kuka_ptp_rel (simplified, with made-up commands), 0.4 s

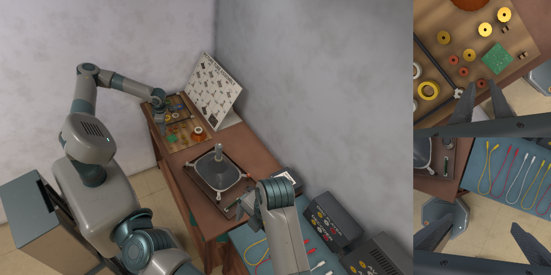R joints 124 76 -81 129 -55 116 -118, 348 -399 379, 0 0 -100, 0 -100 0, 128. L joints 97 68 -114 117 84 -73 10, 492 404 43, 0 0 -100, -63 -77 0, 30. Torso joints 631. Base. Camera 54 -508 1144, 42 50 -76, 78 -63 2

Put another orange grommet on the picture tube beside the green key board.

L: PTP_REL {A1 -1.88, A2 -0.46, A3 -0.33, A4 -0.66, A5 -1.42, A6 1.63, A7 0.26}
